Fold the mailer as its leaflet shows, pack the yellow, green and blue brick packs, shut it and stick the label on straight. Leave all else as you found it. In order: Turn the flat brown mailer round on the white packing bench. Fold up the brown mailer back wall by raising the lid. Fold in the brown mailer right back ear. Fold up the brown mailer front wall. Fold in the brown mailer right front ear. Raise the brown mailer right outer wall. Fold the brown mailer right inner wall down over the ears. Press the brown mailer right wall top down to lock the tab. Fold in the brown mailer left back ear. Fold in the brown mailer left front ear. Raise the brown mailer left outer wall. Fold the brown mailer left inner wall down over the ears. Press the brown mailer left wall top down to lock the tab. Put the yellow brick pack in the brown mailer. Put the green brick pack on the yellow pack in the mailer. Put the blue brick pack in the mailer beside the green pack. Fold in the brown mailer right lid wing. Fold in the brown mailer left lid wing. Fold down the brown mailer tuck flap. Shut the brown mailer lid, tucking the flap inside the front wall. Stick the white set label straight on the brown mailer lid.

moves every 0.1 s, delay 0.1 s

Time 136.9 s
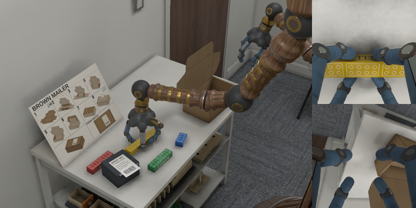C537 R612823767465594497419469451066t500457679i543500679m500543679r458500679e689782683 L479858651499600500507500400050t500535678i535501678m499465678r465499678e577774615

L501485499
L501474499
L501462500
L506457497500499500500
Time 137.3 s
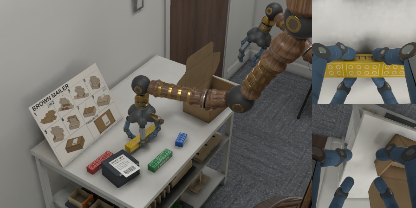C537 R612823767465594497419469451066t500457679i543500679m500543679r458500679e689782683 L479848651499600500507500400050t500535678i535501678m499465678r465499678e578774615

L514459491500497500500
L526469483500495499500r510506495e519509490
L537482476500494499500
L543493472500492499500
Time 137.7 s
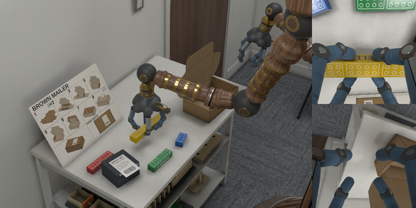C537 R612823767465594497419469451066t500457679i543500679m500543679r458500679e689782683 L489834645498600500514501401050t500535678i535501678m499465678r465500678e588779609

L544498471500491499500
L544499471500491499500m504508497r510506496
L545499471499492499500
L545498471499492499500
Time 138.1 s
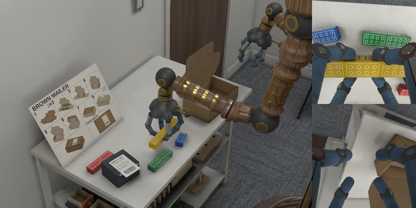C537 R612823767465594497419469451066t500457679i543500679m500543679r458500679e689782683 L509833633498600500526500404050t500535678i535501678m499465678r465500678e603784590

L545498471500491499500
L545498471500491498500
L545499470500492498500
L545499471500492499500
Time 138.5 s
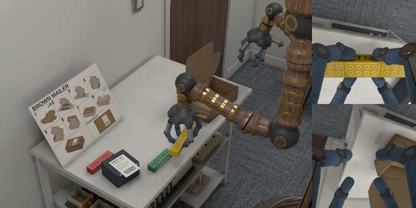C537 R612823767465594497419469451066t500457679i543500679m500543679r458500679e689782683 L528832621498600499538500408050t500535678i535501678m499465678r465500678e616784569

L545498471500491499500
L545498471500491499500
L545498471500492499500
L545498472501492499500i492496497m505508496r509507496
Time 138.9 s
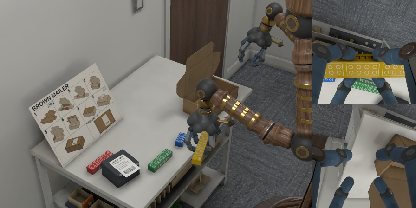C537 R612823767465594497419469451066t500457679i543500679m500543679r458500679e689782683 L547831610498600499550500413050t500535678i535501678m499465678r465500678e632778550

L544498471500491499500
L534498478500493499500
L517499490
hold
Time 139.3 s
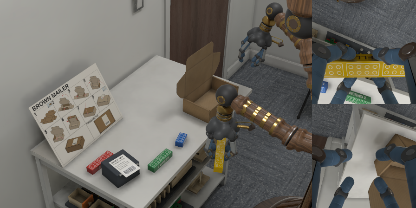C537 R612823767465594497419469451066t500457679i543500679m500543679r458500679e689782683 L561830601499600500558500418050t500535678i535501678m499466677r465500678e644771539

hold
Lm506507497
hold
L501499498
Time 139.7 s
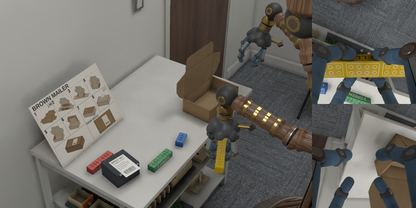C537 R612823767465594497419469451066t500457679i543500679m500543679r458500679e689782683 L561831601499600499558500418050t500535678i535501678m499465677r465500678e644771539

L501500497
hold
hold
hold
B502499497
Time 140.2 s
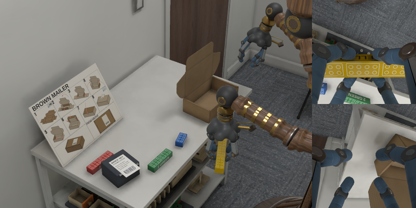C537 R612823767465594497419469451066t500457679i543500679m500543679r458500679e689782683 L561831601499600499558500418050t500535678i535501678m499465677r465500678e644771539

B509496490
B519492479
B529487467
B538482457
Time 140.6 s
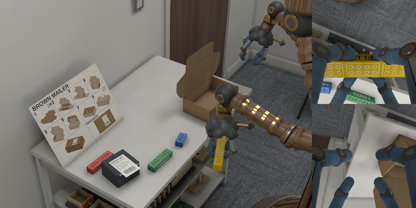C537 R618822774465594500417469454066t500457679i543500679m500543679r458500679e691782689 L559831610499600500554501416050t500535678i535501678m499465677r465500678e638771548

B545479449
B549477443
B552475439
B553473438
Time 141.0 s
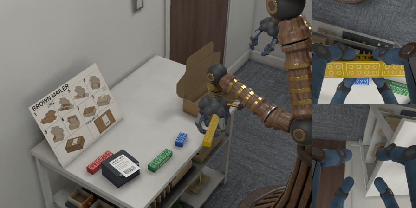C537 R642823807466594505410469470066t500457679i543500679m500543679r458500679e698782708 L555831657499600500538500407050t500535678i535501678m499465677r465500678e622771577

B552474438
B550475441
Lt500492497i492495497m506507498 B547477445
B541480452
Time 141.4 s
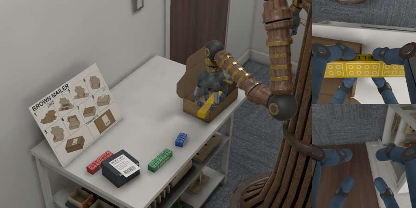C537 R669823831467594511406469485066t500457679i543500679m500543679r458500679e710782725 L559831696499600499523500403050t500535678i535501678m499465677r465500678e612771610

B533485461
B524489471
B515494482
B506498493
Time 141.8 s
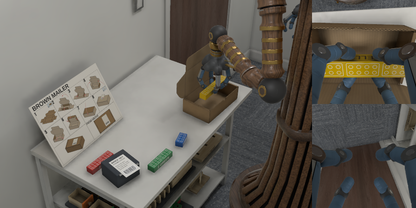C537 R690823844468594514405468495066t500457679i543500679m500543679r458500679e717782732 L565831722499600499512499401050t500535678i535501678m499465678r465500678e609771628

hold
hold
hold
hold
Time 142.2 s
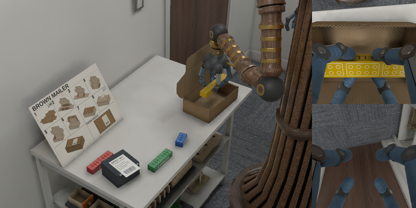C537 R690822843468594515405469496066t500457679i543500679m500543679r458500679e717782733 L565831722499600500511500401050t500535678i535501678m499465678r465500678e608771628

hold
hold
hold
hold
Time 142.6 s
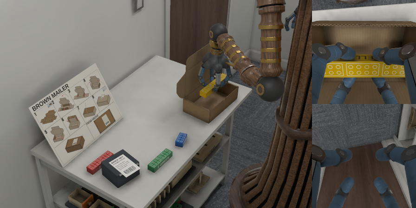C537 R690823844468594514405469496066t500457679i543500679m500543679r458500679e717782733 L565831723499600500511500401050t500535678i535501678m499465678r465500678e608771628

L503499499
L505500499500501499500
hold
hold
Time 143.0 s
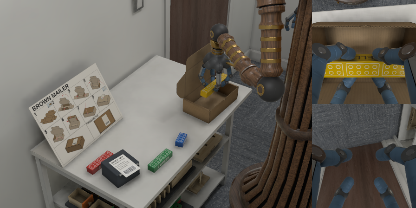C537 R690823844468594514405469496066t500457679i543500679m500543679r458500679e717782733 L566831723500600500510500401050t500535678i535501678m499465678r465500678e608771628

hold
hold
L497515502
L494531505
L494536505
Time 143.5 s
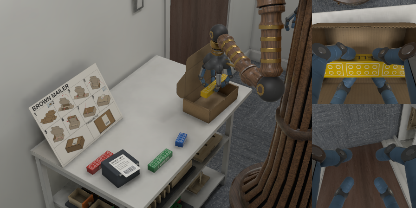C537 R690823844468594514405469496066t500457679i543500679m500543679r458500679e717782733 L565836723500600499510499401050t500535678i535501678m499465678r465500678e608772630

L495533504
L498529502
L500525500
L500520499
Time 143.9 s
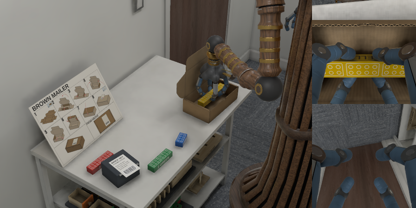C537 R690823844468594514405469496066t500457679i543500679m500543679r458500679e717782733 L564850725500600499510499401050t500535678i535501678m499465678r465500678e607773631

L501517499
L501512499
L500508499t500494497i494496498m504505498r507504498
L500504499t500498499i498499499m502502499r502502499
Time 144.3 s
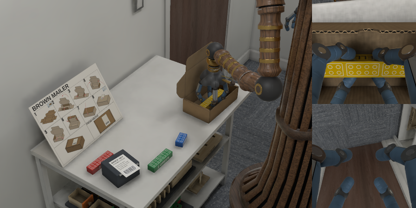C537 R690823844468594514405469496066t500457679i543500679m500543679r458500679e717782733 L564857725500600499510499401050t500535678i535501678m499465678r465500678e607773632

Lt500501500i501500500m500499500r499500500
Lt500502500i501500500m500499500r499501500
Lt500502500i502499500m500498500r498501500
Lt500502500i503499500m501498500r498501500
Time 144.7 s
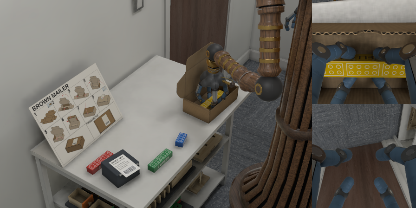C537 R690823844468594514405469496066t500457679i543500679m500543679r458500679e717782733 L564858725500600500510500401054t500537678i537501678m499463678r463499678e607773632

Lt500504500i505499500m501496500r496501500
hold
Lt500503500i502500500
Li501500500m500498500
Lr499500500
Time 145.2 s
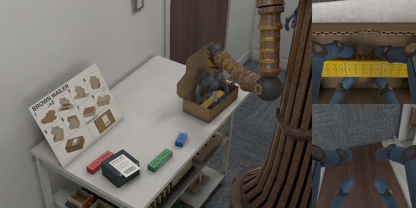C537 R690823844468594514405469496066t500457679i543500679m500543679r458500679e717782733 L564858725500600500510500401064t500542678i542500679m500458679r458500678e607773632

Li501499501m500498501
hold
Lt500501500
Lr499500501
hold
hold
L501499500
L501499501
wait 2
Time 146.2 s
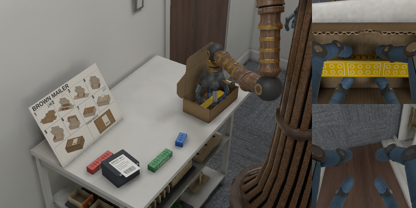C537 R690823844468594514405469496066t500457679i543500679m500543679r458500679e717782733 L564857725500600500510500401066t500543678i542500679m500457679r457500679e607773632

L500500499
hold
L500492499t500501501i501500500m500499500r499500500
L501478499
L503466497t500501500
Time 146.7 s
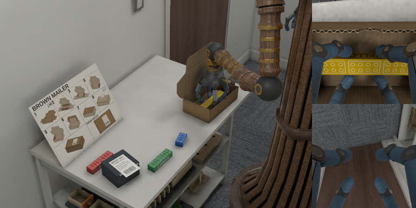C537 R690823844468594514405469496066t500457679i543500679m500543679r458500679e717782733 L564853725500600500510500401067t500544679i543500679m500457679r457500679e608773631

L506459494
L502460486
L493468475
L483480466
